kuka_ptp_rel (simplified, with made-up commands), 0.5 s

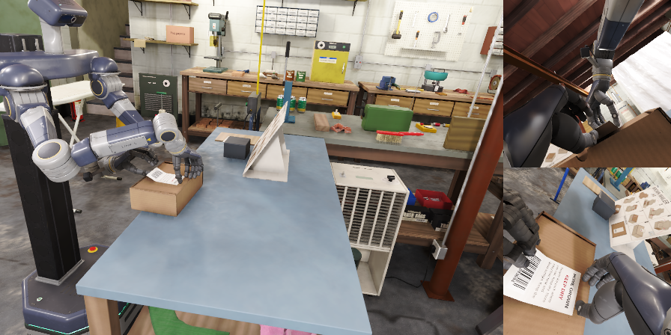R joints 32 73 -65 66 93 -81 -51, 568 -114 94, 1 1 -100, 18 98 1, 34, tips 14 23 124, 21 71 125, 4 71 125, -12 72 122, -28 74 110. L joints -11 42 -94 84 -66 -101 93, 448 -119 112, 95 -1 -31, -31 1 -95, 24, tips 14 -27 124, 21 -66 125, 4 -65 125, -12 -66 122, -28 -67 110. Torso joints 512. Base. Camera 965 -1085 575, -15 91 -38, 98 19 7

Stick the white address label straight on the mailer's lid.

R: PTP_REL {A1 0.05, A2 0.01, A3 0.01, A4 0.12, A5 0.00, A6 -0.01, A7 0.07}
R: GRIP(36.7)
R: SET_thumb({thumb_x 1.2, thumb_y -0.4, thumb_z 0.7})
R: SET_middle({middle_x 1.3, middle_y -1.1, middle_z 0.0})
L: PTP_REL {A1 -0.68, A2 -3.55, A3 2.89, A4 1.73, A5 -4.27, A6 1.07, A7 -2.95}
